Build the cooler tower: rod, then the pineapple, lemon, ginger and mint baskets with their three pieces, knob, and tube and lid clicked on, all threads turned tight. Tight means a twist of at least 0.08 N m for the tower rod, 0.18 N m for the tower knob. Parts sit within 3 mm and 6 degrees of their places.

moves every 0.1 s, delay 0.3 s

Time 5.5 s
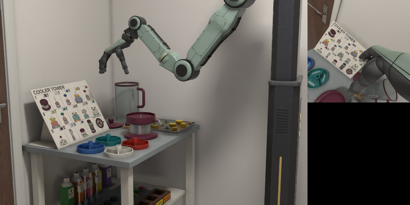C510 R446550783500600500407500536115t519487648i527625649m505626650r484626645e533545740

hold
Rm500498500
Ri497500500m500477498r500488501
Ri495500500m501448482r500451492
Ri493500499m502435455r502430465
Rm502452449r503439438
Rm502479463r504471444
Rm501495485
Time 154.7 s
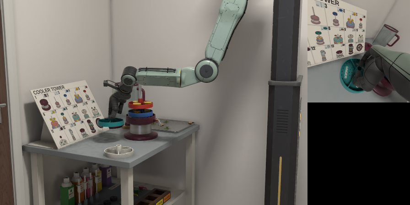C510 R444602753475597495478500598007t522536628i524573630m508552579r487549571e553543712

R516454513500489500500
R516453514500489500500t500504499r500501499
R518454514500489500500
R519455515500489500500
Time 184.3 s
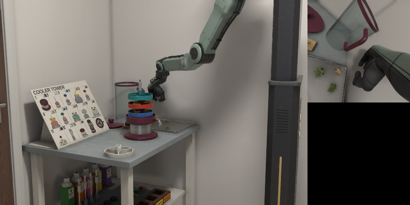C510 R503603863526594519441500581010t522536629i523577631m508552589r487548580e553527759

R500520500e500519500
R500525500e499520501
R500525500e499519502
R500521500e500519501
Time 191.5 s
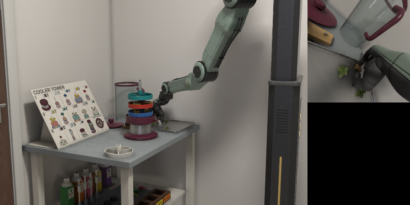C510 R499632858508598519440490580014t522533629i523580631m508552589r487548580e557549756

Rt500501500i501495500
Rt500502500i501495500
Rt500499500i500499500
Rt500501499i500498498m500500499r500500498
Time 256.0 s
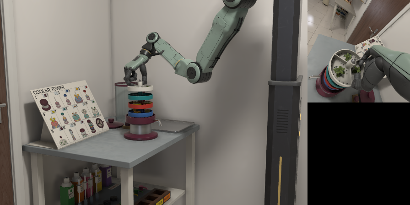C510 R472571787498600499415498447017t522529629i523579631m508552582r487549572e548549749

R499478503500505499500t500501500i499502499m500500504r500499504
R497481506500510499500t500502500m500501505r500499505
R496487509500511499500m500501505r500499505
R495492511501510499500
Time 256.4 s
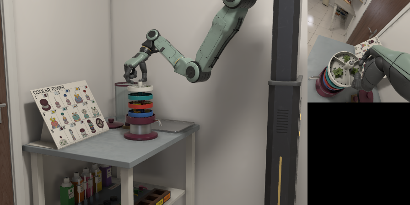C510 R472566787498600499415498447016t522530628i523579631m508552582r487549573e547548750

R496496509501506499500m500500502r500500502
R498498503500502500500
Rr500500501
R500500500
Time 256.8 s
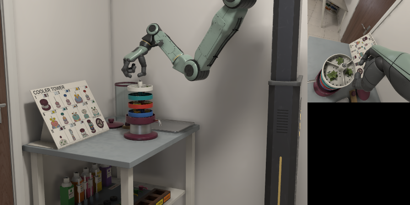C510 R471560791500600500408500461016t522531628i523581630m508552588r487548578e545546752

hold
hold
Ri500500501
Rt501497505i499505507
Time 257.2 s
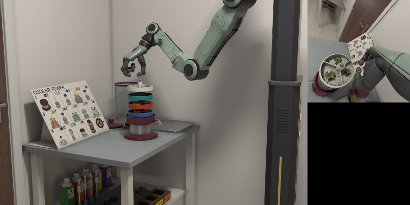C510 R470559792500600500407500462016t522532628i523581630m508552589r487548580e545546753

Rt500486516i497518517
Rt502470520i497534518
Rt499466514i498533510
Rt499470504i500524501
Rt496483499
hold
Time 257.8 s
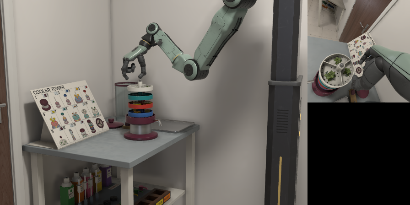C510 R470559792500600500407500462040t523518644i520601648m508552589r487548580e545546753

hold
hold
R498507510500502500500t500505501i500499500
R496516522500504500500t500509501i500496501
R495524530500507500500t500511501i500493502
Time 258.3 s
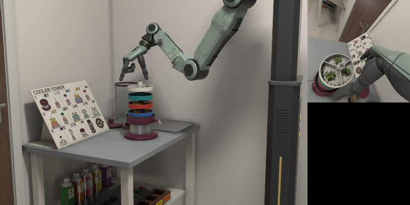C510 R470559792500600500407500462082t519487648i520625648m508552589r487548580e545546753

R494530533500510500500t500511500i500490501
R494535532501511500500t500511500i500489501
R494538530501512500500t500511500i500489500
R493540527501513501500t500511500i500490500
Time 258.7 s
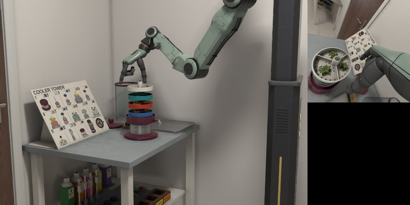C510 R469566800500600499405500468071t520496649i520621649m508552589r487548580e545545755

R493541525502514501500t500511500i500490500
R494542525502514501500t500511500i500490500
R493542525501513501500t500509500i500490500
R493541524501512500500t500508500i500490500
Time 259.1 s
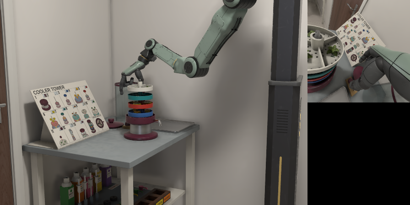C510 R465582814501600499401501486051t520509649i520607650m508552589r487548580e546543757

R494539523502511500500t500502500i500496500
R495534519502509501500t500502500i500495500
R496527514501506501500i500496499
R498516507501504501500t501509498i501488498m500500498r500500498
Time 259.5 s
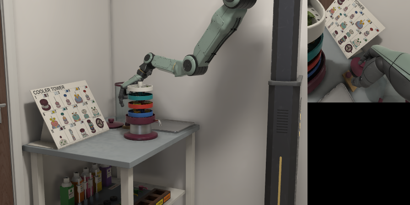C510 R462601825501600499400501506033t519521649i520594650m508552589r487548580e544541760

R499506502t500501500i500499500m500500501r500500501
Rr500500501
Rr500500501
hold
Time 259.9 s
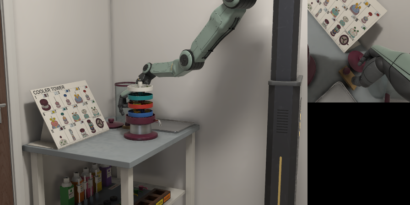C510 R460613831500600499401500516026t520524649i520587650m508552589r487548579e541536765

hold
R499506493
R498511486
R497516485
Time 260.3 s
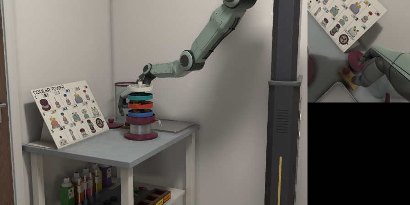C510 R460613831500600500401500516028t519524649i520589650m508552590r487548580e542536764

R497518488
R499519492
R500515498
R500507501
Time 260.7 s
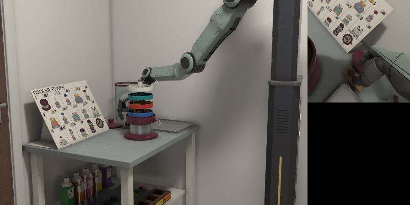C510 R459619826500600500401500516028t519524649i520589650m508552590r487548580e542539761

hold
hold
hold
hold
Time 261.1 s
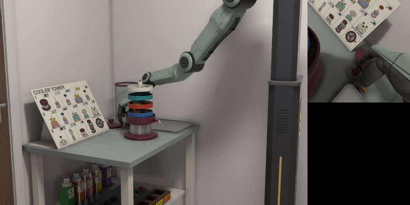C510 R459624825500600500401500516028t519524649i520589650m508552590r487548580e541538762

Rt500505500i500496500
Rt500507500i500495500
Ri500494500
Rt500505500i500494500
Rt500505500i500494500
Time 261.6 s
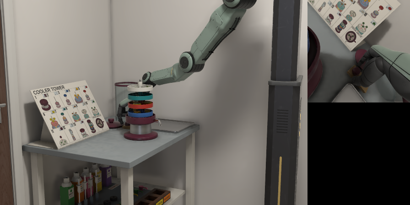C510 R459624825500600500401500516027t519524649i520588650m508552590r487548580e541538762

Ri501494500
Rt500501500i501494500
Rt500503499i500496499m500500499
Rt501507498i501493498m500500497r500500497
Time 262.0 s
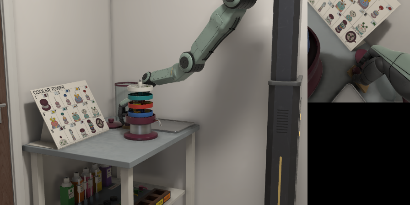C510 R459624825500600500401500516016t520532649i520581650m508552590r487548580e541538762

Rt501512497i501491497m500499496r500500496
Rm500500496
Rt501512497i501490497m500500496r500500496
Rm500500496
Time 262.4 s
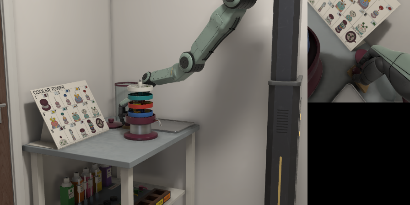C510 R459624825500600500401500516014t520532649i520578650m508552589r487548579e541538761

Rt501511498m500500496r500500497
Rm500500496r500501497
R500498500
R500491500m500500496r500501497e500491500
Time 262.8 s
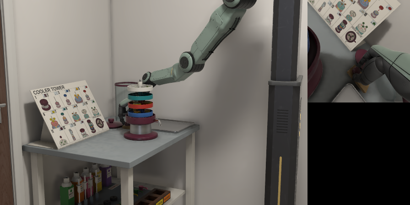C510 R459624825500600500401500516013t520533648i520578650m508552584r487548574e541538762

R500483500e499481501
R500477500m500501497r500501497e500478500
R501475499e501481498
R500475499e501481498
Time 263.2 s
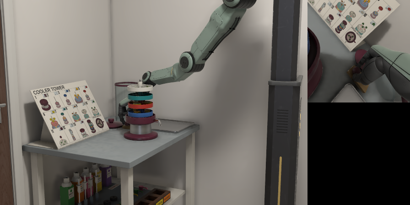C510 R459622825500600500401500516013t519533649i520578650m508552579r487549571e541537761

R500478500m500501499r500502499e500480500
R500483499e499479501
R500488500e498478503
hold
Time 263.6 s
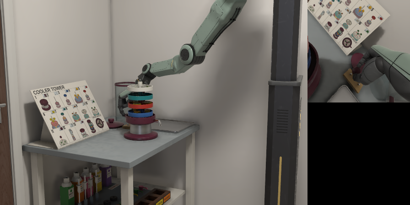C510 R459611825500600500401500516013t519533649i520578650m508553576r487550568e541528761

hold
hold
hold
hold
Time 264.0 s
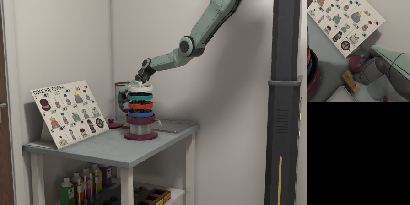C510 R459606825500600500401500516014t519533649i520578650m508554576r487552567e541519762

R502489494500498500500
R504478488500496500500
R506471484500494500500
R507466481500493499500
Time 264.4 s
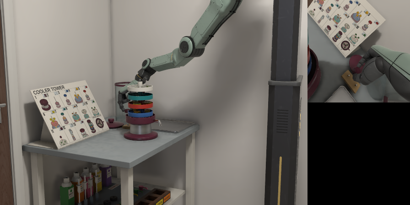C510 R459605824500600500401500515014t519533649i520578650m508554576r487552567e541520762

R507463480500491499500
R508460478499490500500
R509458477499489500500
R509457476499488499500
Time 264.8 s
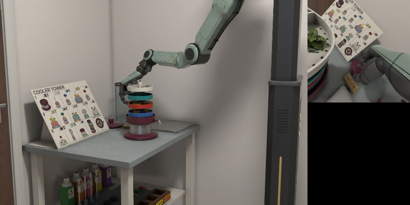C510 R462591817500600501400500506014t519533649i520578650m508554576r487552567e546528754

R509458475499487499500
R509459474499488499500
R510460472498488499500
R512462470498488499500
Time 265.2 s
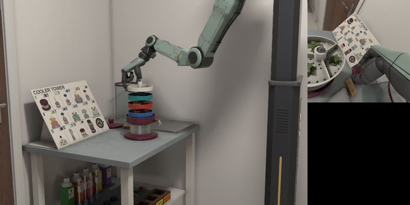C510 R466573807500600501401500489014t519533649i520578650m508554576r487552567e550532750

R514467467499490499500
R516474463499491499500
R515485464499493499500
R512500471
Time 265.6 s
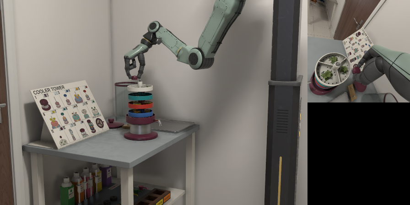C510 R472555794500600501404500472014t519533649i520578650m508554576r487552567e550533748

R507507481
R503505492498499500500
R500502499
hold
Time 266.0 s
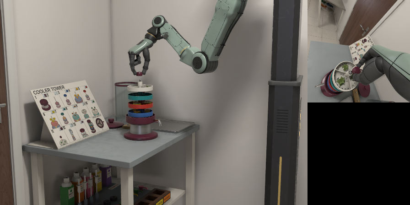C510 R478551780500600501406501465014t519533649i520578650m508554576r487552567e554537741

R500500500
hold
hold
Rt502511497i501490498
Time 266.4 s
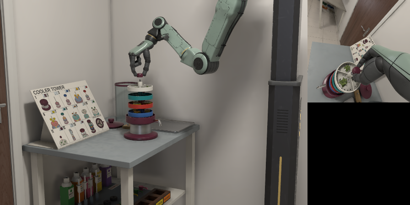C510 R478552779500600500407500464014t519533649i520578650m508554576r487552567e555538740

hold
R500502500
R501504500
R501505500
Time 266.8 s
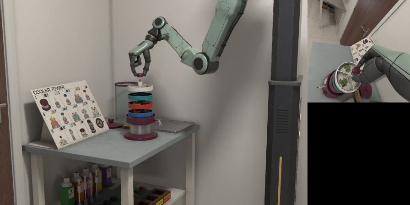C510 R478552779500600500407500464013t520534649i520579650m508554576r487552567e555538740

R500504500
R500504500
R500505500
R500505500
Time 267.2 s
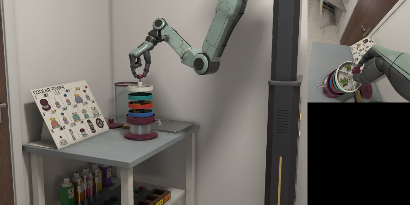C510 R478554779500600500407500464013t520534648i520579650m508554576r487552567e555538740

R500504500
R500504500
R500504500
R500503500
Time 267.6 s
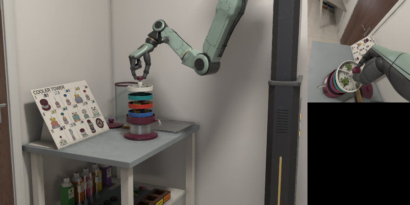C510 R478556779500600500407500464013t520534648i520579650m508554576r487552567e556538739

hold
hold
R500502499500519499500
R500502499500537499500
R501501499501542500500
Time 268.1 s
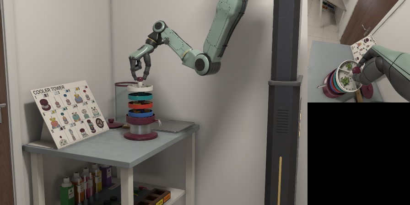C510 R478557779500600500407500464013t520534648i520579650m508554576r487552567e556539739

R501502499501541500500
R500502500501539500500
R500502500501538500500
R500502500501538500500
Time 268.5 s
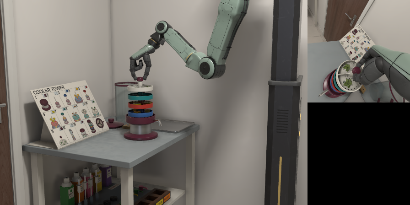C510 R478557779501600500400501507013t519534648i520578650m508554576r487552567e561543730

R500501500500538500500
R500501500500538500500
R499502500501539499500
R499502500501539499500
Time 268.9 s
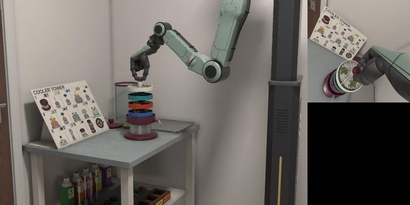C510 R479557779500600500421500561013t519534648i520578650m508554576r487552567e564545722

R500501500500540500500
R500502500500542500500
R499502500500541499500
R499501500500526499500
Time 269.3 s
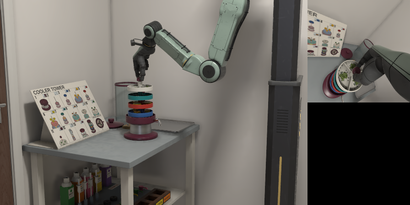C510 R479557779500600500468500595014t519533648i520578650m508554576r487552567e559544719

hold
R500501500500501499500
hold
Rt502508498i501492498
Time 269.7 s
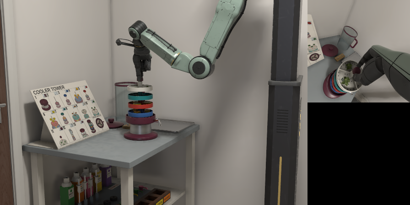C510 R479557779499600500521500598014t519533648i520578650m508554576r487552567e548540721

R499501500500499500500t500503500i500497500
R499501500500495500500t499500500i500501500
R500501500500480500500t500499500
R500502501499464500500i500501500
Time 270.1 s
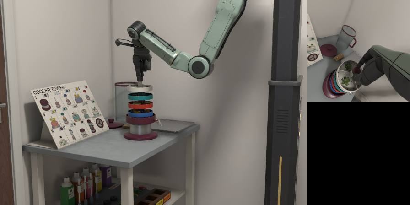C510 R479557779500600500522500598014t519533648i520578650m508554576r487552567e547540721

R500501501500459500500t500499500
R501499501500460501500t500497500i500502500
R501499501500461501500
R500500501500462501500
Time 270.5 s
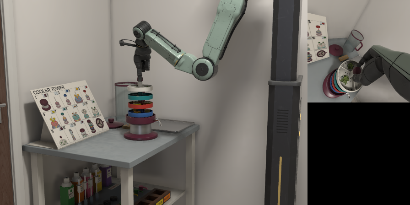C510 R478558779501600500492500600017t519531649i520581650m508554576r487552567e554542720

R499500500500463501500t500500499i500502500m500499505r500498504
R499499500500463501500t500501500m500498508r500499506
R500499501500462501500m500498509r500499506
R500500501499462500500m499500507r500499507
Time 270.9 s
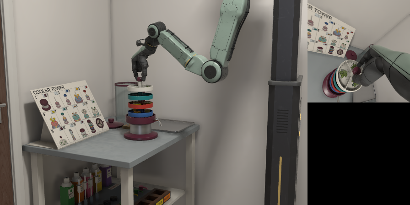C510 R478558779501600500437501578020t519529649i520582650m508554576r487552567e563545720

R500500501499461500500m500500503
R500500500499460500500m500500503r500498505
R500499500499459500500m500500503
R499499500499456500500
